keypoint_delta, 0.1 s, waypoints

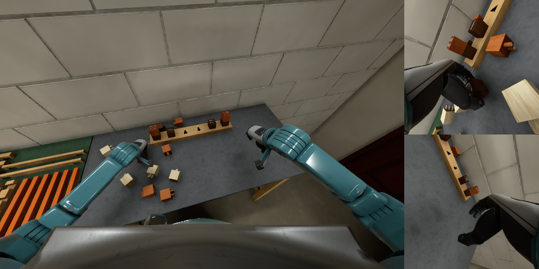R 227 464 307, 35 92 15, -41 1 91, 59, tips 15 10 124, 21 84 125, 4 84 125. L -301 599 330, -26 97 0, 0 0 -100, 54, tips 15 -12 124, 21 -81 125, 4 -81 125. Base. Camera 642, 0 79 61, 100 0 0

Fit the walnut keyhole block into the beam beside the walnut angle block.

R499500500499499504504499496t500500500i500499500m500500500 L546523500411454496411454505t500500500i500500500m500500500 B500500500
